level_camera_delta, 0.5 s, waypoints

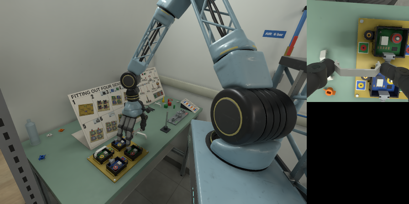R -49 489 650, 14 98 -11, -59 -1 -81, 68, tips 0 -47 175, 30 94 176, 0 44 176, -30 95 176. Base. Camera 584, 3 43 90, 100 -8 0

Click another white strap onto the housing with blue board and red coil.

R434503373496500495486t500509499i500500499m500486498r500500500 B500500500
